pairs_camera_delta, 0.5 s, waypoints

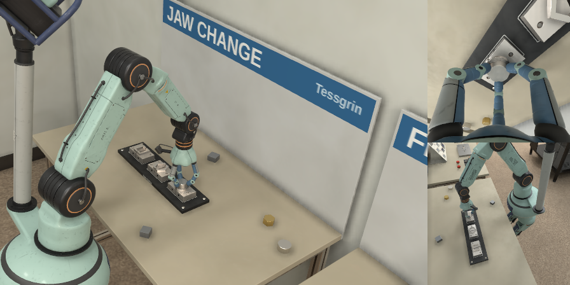R -114 138 1787, -7 85 53, 67 -35 66, 32, tips 0 -24 146, 20 12 147, -21 12 146. Base. Camera 1128, 7 -85 -53

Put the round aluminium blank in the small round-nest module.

position x=+0 y=+4 z=+2 grip=-14 thumb thumb_x=+0 thumb_y=+4 thumb_z=-1 index index_x=-5 index_y=-3 index_z=-2 middle middle_x=+5 middle_y=-3 middle_z=-2
